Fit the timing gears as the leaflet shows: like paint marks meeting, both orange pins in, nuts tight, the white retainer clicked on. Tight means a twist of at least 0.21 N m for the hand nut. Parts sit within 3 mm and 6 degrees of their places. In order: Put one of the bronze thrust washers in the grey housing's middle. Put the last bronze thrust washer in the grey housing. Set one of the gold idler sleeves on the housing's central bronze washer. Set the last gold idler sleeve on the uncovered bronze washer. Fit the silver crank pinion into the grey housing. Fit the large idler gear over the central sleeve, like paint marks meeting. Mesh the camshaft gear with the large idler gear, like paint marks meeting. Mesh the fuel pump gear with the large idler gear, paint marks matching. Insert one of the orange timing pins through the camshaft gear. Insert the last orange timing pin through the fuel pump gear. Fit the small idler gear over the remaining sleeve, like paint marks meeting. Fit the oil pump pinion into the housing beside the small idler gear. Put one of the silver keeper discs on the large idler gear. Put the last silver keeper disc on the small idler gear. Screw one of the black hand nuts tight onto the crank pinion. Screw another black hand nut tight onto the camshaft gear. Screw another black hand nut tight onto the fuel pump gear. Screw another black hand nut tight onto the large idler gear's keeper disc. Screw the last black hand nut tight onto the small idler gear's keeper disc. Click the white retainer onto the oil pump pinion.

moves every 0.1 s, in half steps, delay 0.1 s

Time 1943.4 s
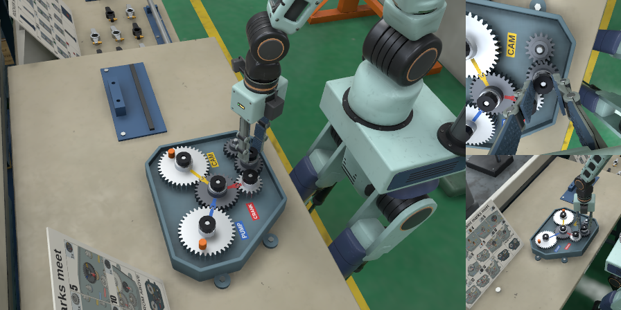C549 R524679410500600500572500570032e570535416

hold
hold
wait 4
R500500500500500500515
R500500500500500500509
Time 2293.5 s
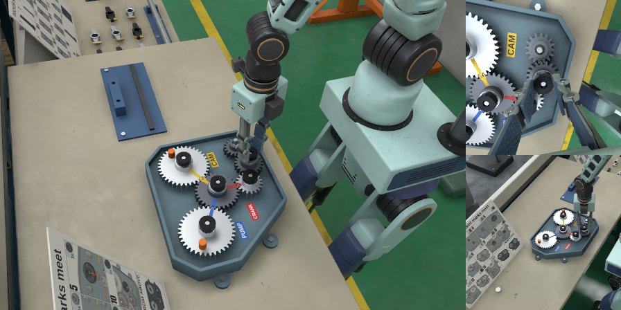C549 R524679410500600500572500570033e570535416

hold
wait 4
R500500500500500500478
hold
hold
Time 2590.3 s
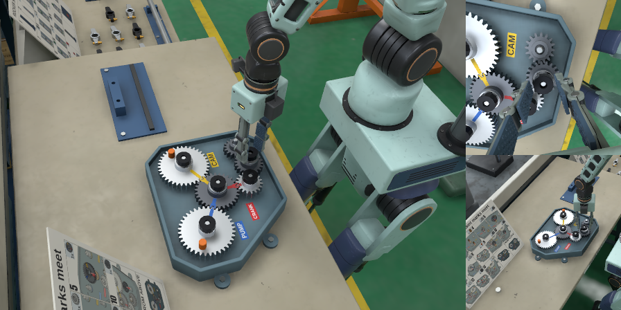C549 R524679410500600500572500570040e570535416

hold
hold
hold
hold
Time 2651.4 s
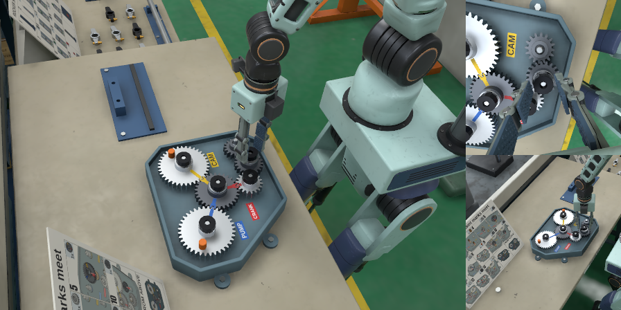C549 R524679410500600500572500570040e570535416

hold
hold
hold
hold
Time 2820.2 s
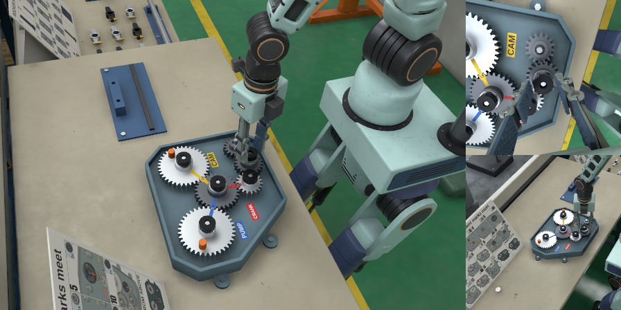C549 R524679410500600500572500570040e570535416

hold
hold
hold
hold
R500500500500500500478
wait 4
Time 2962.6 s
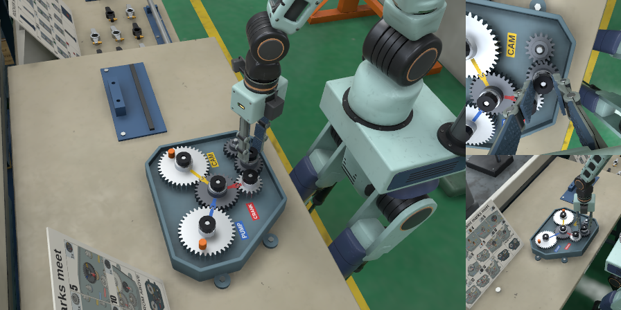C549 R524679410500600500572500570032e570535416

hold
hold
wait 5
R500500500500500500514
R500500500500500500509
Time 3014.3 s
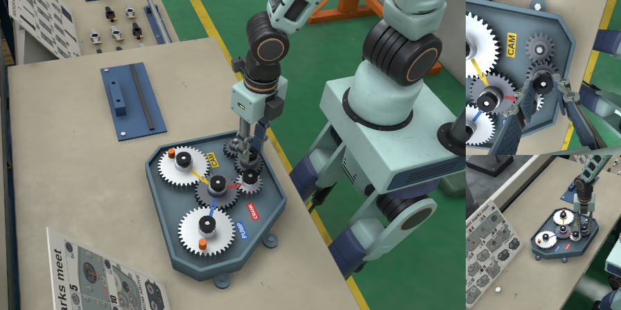C549 R524679410500600500572500570032e570535416

hold
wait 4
R500500500500500500514
R500500500500500500509
hold
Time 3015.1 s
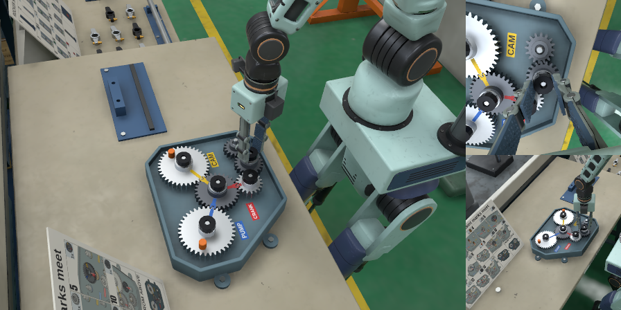C549 R524679410500600500572500570036e570535416

hold
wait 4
R500500500500500500478
hold
hold
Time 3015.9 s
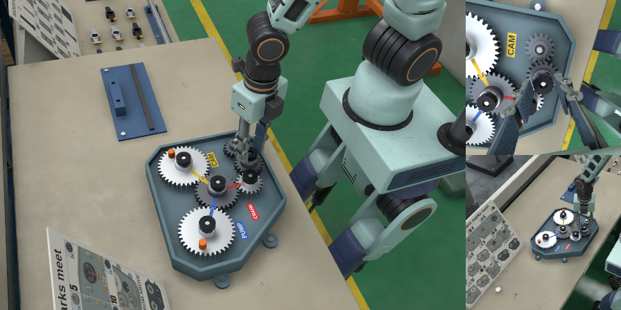C549 R524679410500600500572500570034e570535416

hold
hold
hold
hold
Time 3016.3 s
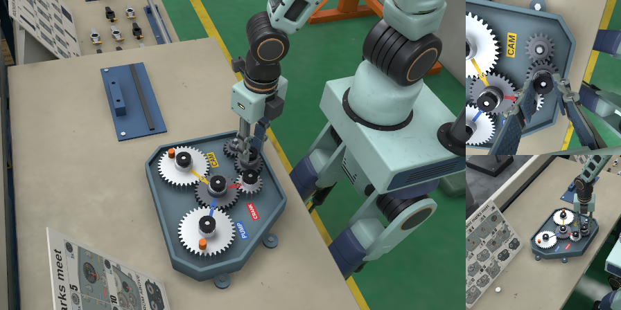C549 R524679410500600500572500570031e570535416

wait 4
R500500500500500500515
R500500500500500500509
hold
hold
hold
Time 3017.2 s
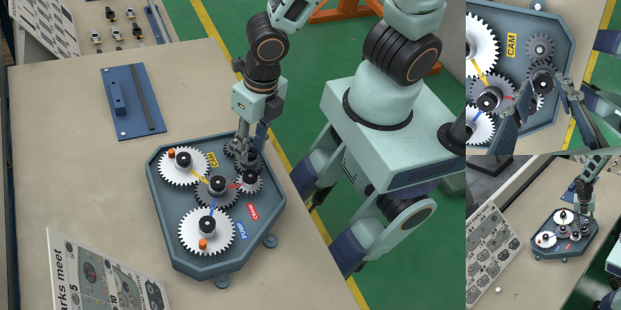C549 R524679410500600500572500570041e570535416

hold
hold
hold
R500500500500500500478
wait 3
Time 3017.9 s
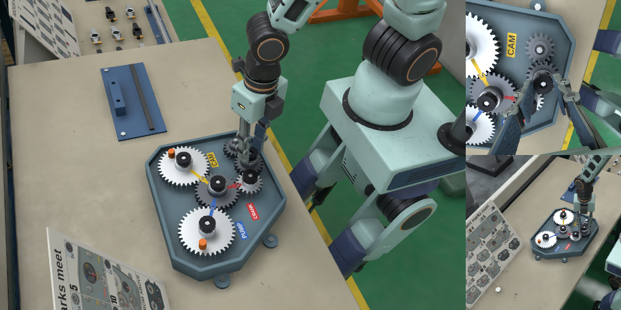C549 R524679410500600500572500570032e570535416

hold
hold
hold
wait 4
R500500500500500500515
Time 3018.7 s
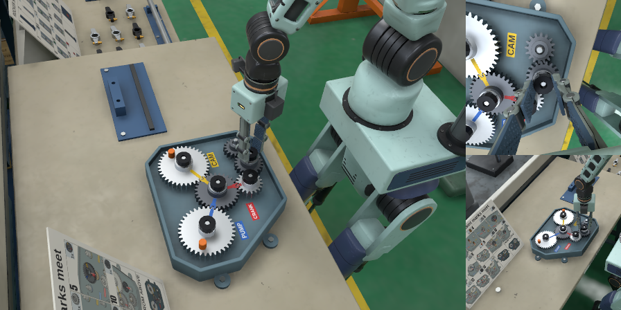C549 R524679410500600500572500570031e570535416

R500500500500500500509
hold
hold
hold
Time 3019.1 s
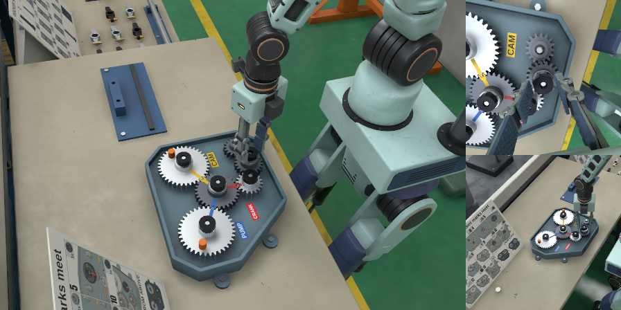C549 R524679410500600500572500570040e570535416

hold
hold
hold
R500500500500500500478
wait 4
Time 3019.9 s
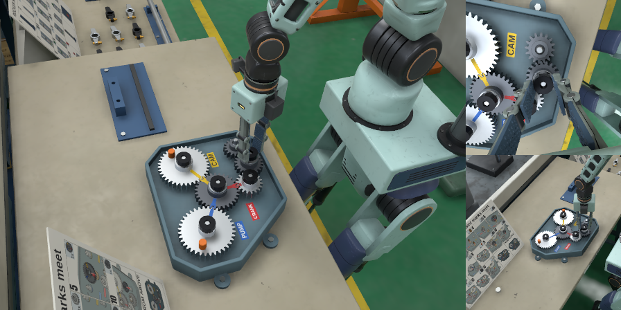C549 R524679410500600500572500570032e570535416

hold
hold
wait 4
R500500500500500500514
R500500500500500500509
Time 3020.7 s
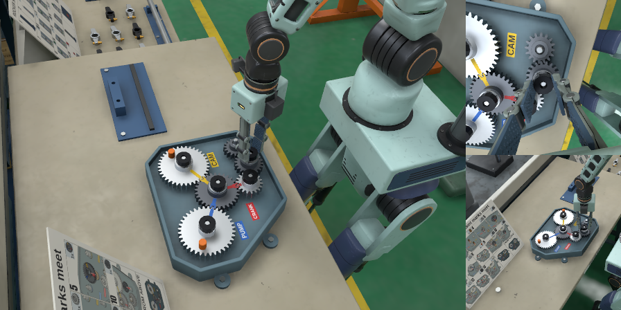C549 R524679410500600500572500570031e570535416

hold
hold
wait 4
R500500500500500500478
hold
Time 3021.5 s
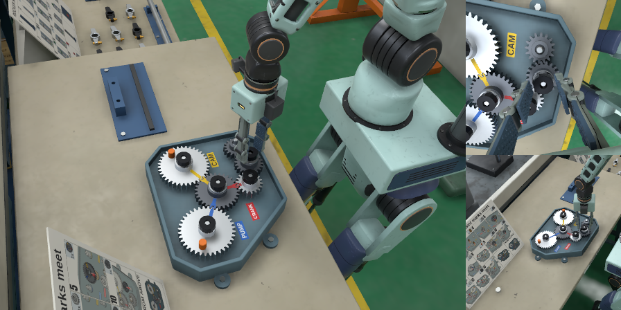C549 R524679410500600500572500570041e570535416

hold
hold
hold
hold
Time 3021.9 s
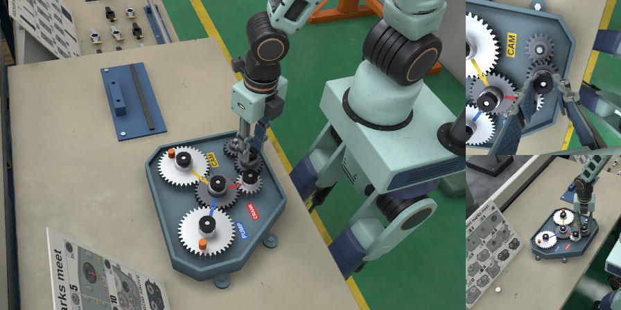C549 R524679410500600500572500570032e570535416

hold
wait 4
R500500500500500500514
R500500500500500500509
hold
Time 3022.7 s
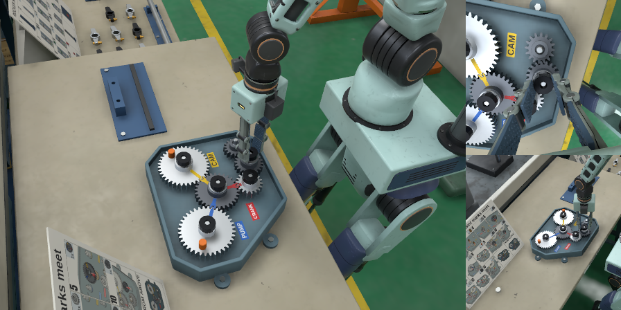C549 R524679410500600500572500570034e570535416

hold
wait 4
R500500500500500500478
hold
hold
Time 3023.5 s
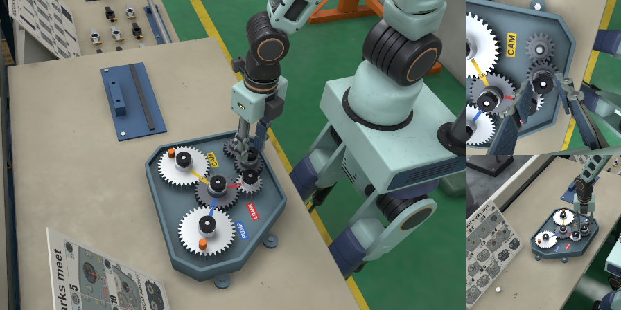C549 R524679410500600500572500570039e570535416

hold
hold
hold
hold
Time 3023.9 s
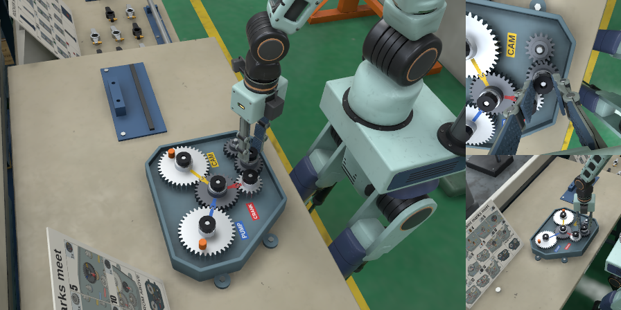C549 R524679410500600500572500570031e570535416

hold
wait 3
R500500500500500500515
R500500500500500500509
hold
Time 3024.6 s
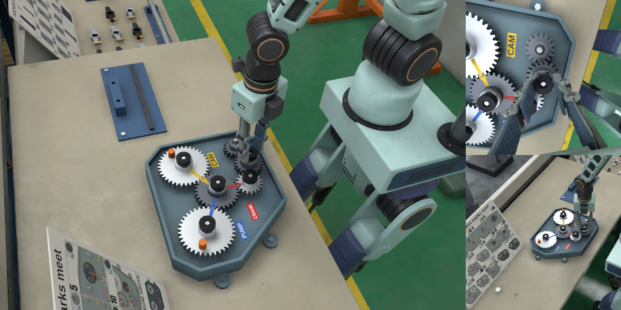C549 R524679410500600500572500570037e570535416

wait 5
R500500500500500500478
hold
hold
hold
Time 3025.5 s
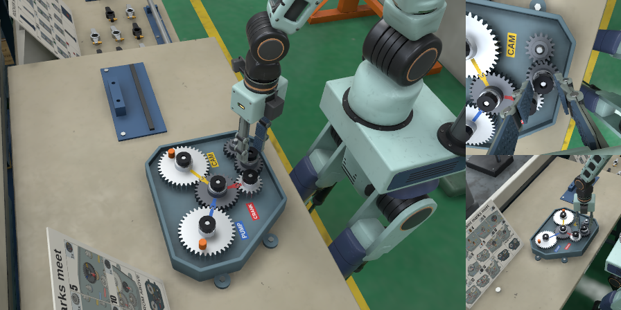C549 R524679410500600500572500570035e570535416

hold
hold
hold
hold
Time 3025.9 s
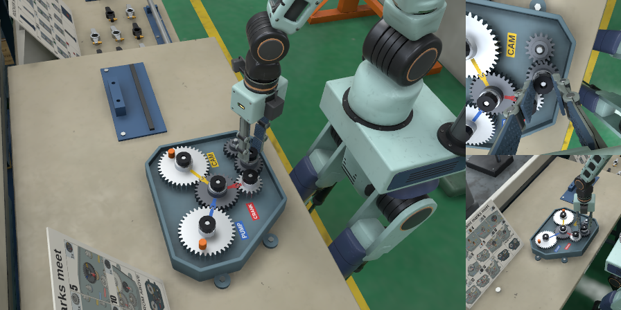C549 R524679410500600500572500570031e570535416

hold
hold
hold
R500500500500500500514
R500500500500500500509
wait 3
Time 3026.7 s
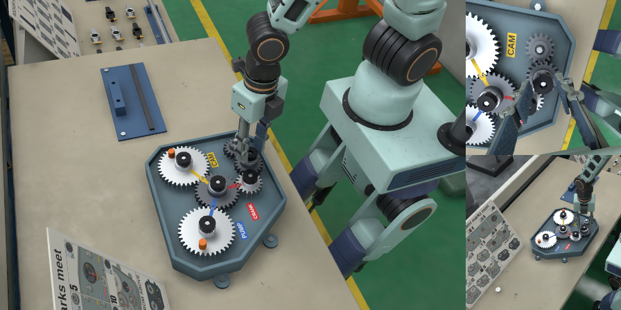C549 R524679410500600500572500570041e570535416

hold
hold
hold
R500500500500500500478
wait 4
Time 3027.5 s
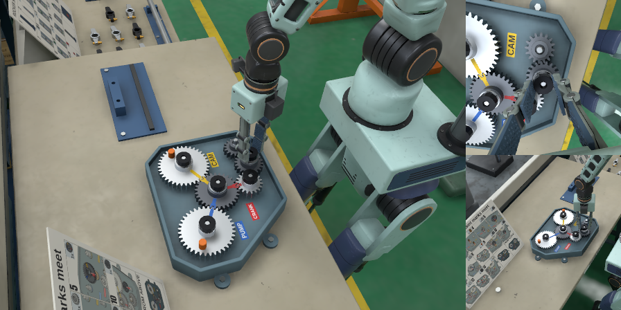C549 R524679410500600500572500570032e570535416

hold
hold
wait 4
R500500500500500500514
R500500500500500500509
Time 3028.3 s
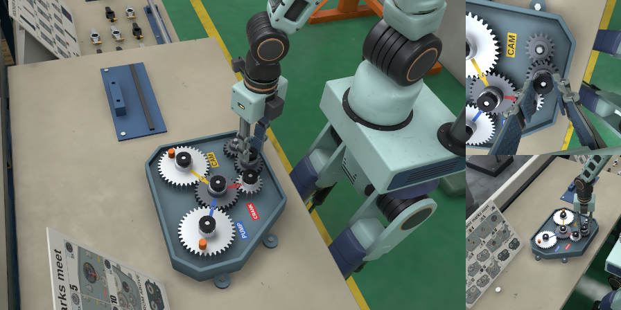C549 R524679410500600500572500570031e570535416

hold
hold
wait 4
R500500500500500500478
hold
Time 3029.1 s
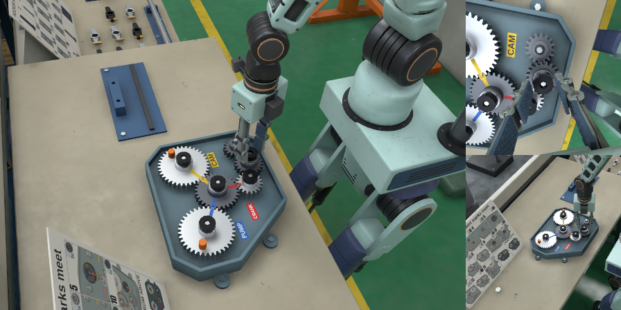C549 R524679410500600500572500570041e570535416

hold
hold
hold
hold
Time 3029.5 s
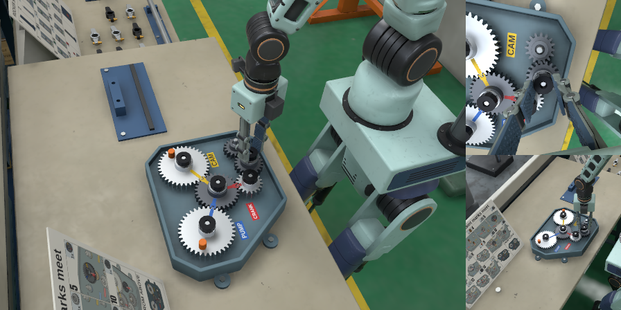C549 R524679410500600500572500570032e570535416

hold
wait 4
R500500500500500500515
R500500500500500500509
hold
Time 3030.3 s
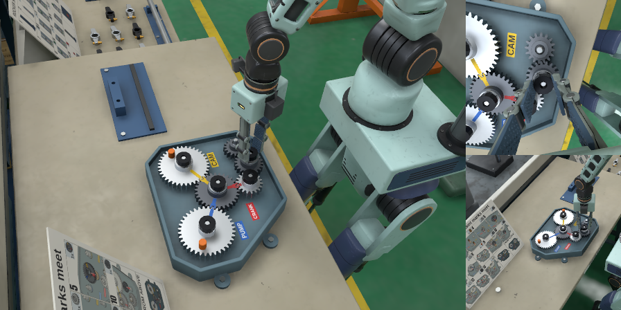C549 R524679410500600500572500570033e570535416

hold
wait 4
R500500500500500500478
hold
hold
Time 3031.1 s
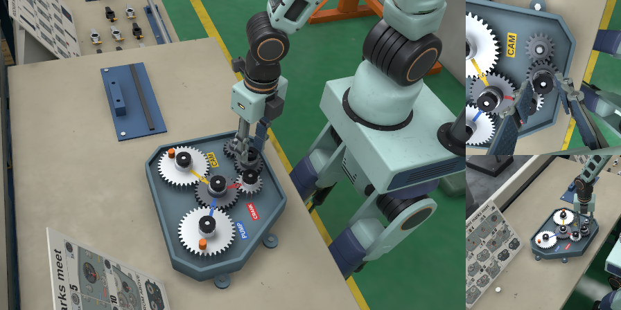C549 R524679410500600500572500570037e570535416

hold
hold
hold
hold
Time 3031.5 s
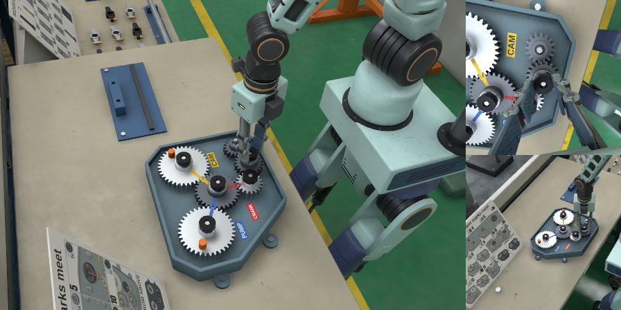C549 R524679410500600500572500570031e570535416

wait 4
R500500500500500500514
R500500500500500500509
hold
hold
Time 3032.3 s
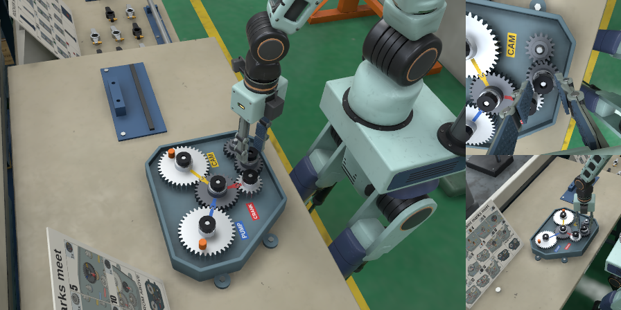C549 R524679410500600500572500570040e570535416

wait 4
R500500500500500500478
hold
hold
hold
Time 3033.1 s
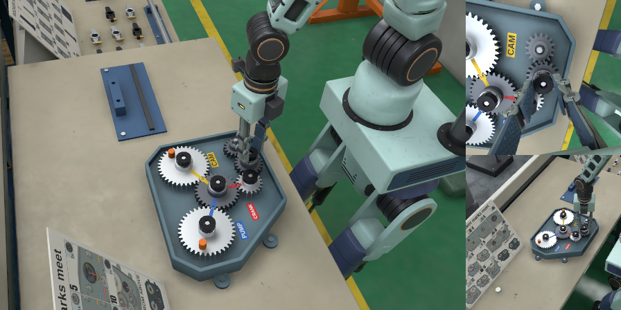C549 R524679410500600500572500570032e570535416

hold
hold
hold
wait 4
R500500500500500500515
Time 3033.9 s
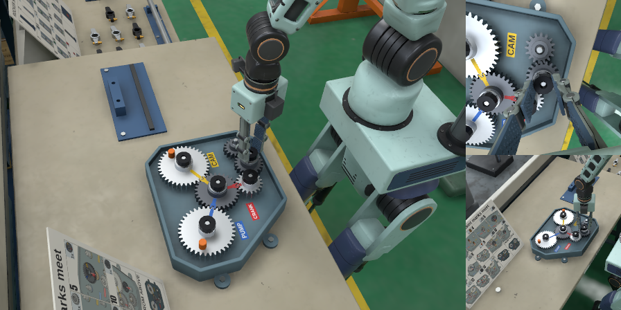C549 R524679410500600500572500570031e570535416

R500500500500500500509
hold
hold
hold
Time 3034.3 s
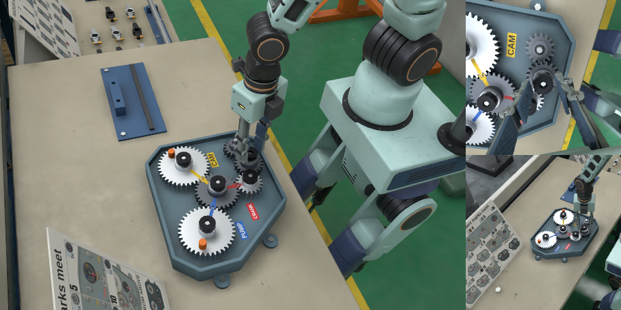C549 R524679410500600500572500570041e570535416

hold
hold
hold
R500500500500500500478
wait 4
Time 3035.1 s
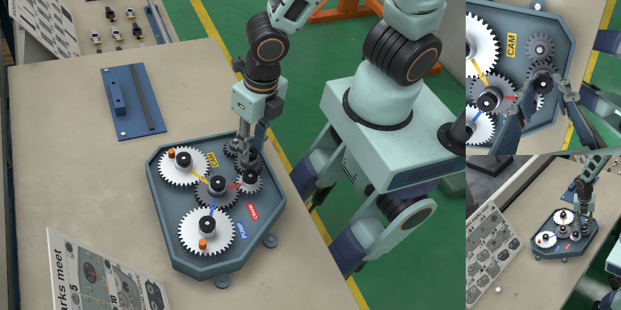C549 R524679410500600500572500570032e570535416

hold
hold
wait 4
R500500500500500500514
R500500500500500500509
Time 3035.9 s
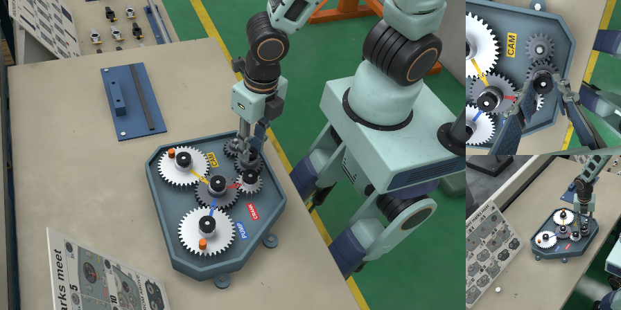C549 R524679410500600500572500570031e570535416

hold
hold
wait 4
R500500500500500500478
hold
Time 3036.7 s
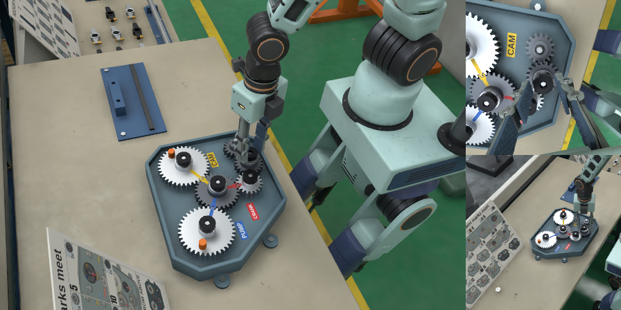C549 R524679410500600500572500570041e570535416

hold
hold
hold
hold
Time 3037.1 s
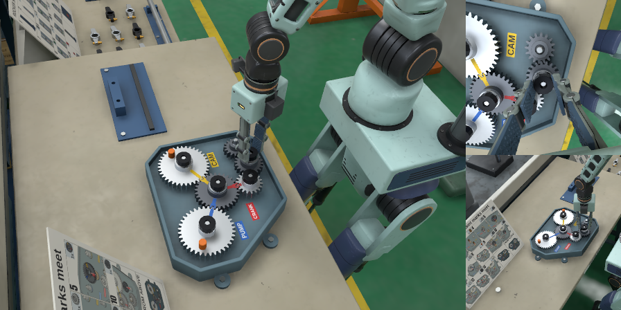C549 R524679410500600500572500570032e570535416

hold
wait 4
R500500500500500500514
R500500500500500500509
hold
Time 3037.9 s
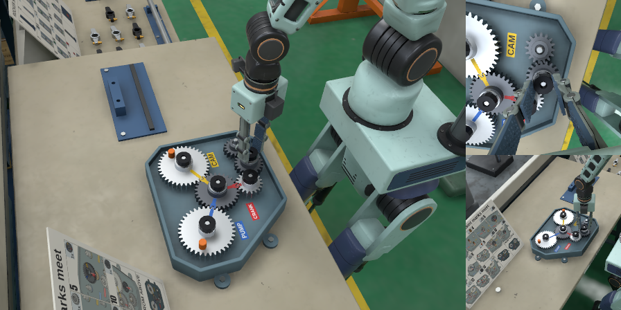C549 R524679410500600500572500570036e570535416

hold
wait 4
R500500500500500500478
hold
hold
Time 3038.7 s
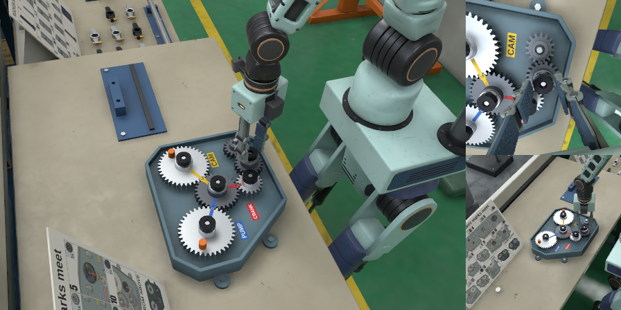C549 R524679410500600500572500570034e570535416

hold
hold
hold
hold
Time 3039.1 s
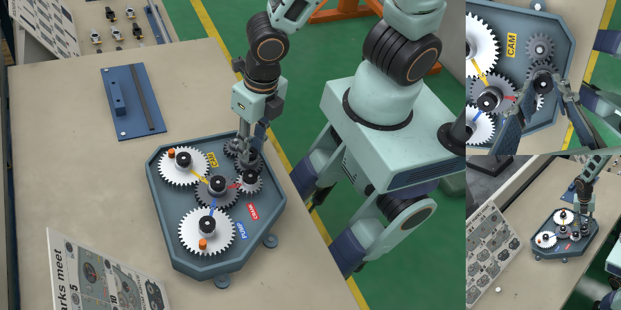C549 R524679410500600500572500570031e570535416

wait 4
R500500500500500500515
R500500500500500500509
hold
hold
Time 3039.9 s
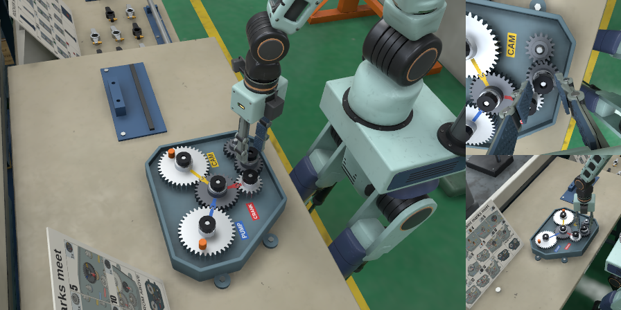C549 R524679410500600500572500570040e570535416

hold
hold
hold
hold
R500500500500500500478
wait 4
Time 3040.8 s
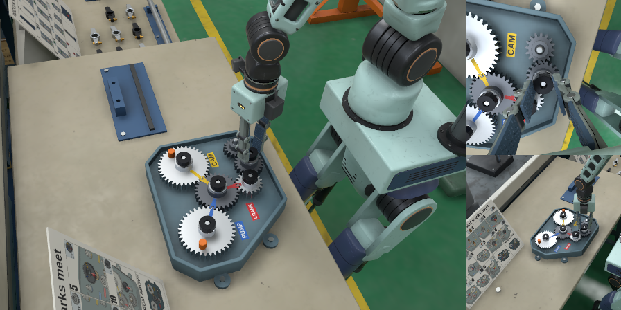C549 R524679410500600500572500570032e570535416

hold
hold
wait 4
R500500500500500500515
R500500500500500500509
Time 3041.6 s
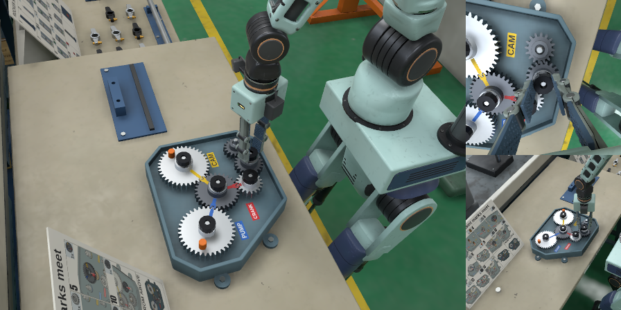C549 R524679410500600500572500570031e570535416

hold
hold
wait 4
R500500500500500500478
hold
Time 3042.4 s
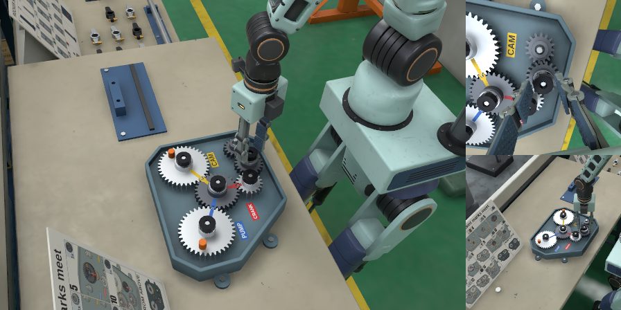C549 R524679410500600500572500570040e570535416

hold
hold
hold
hold
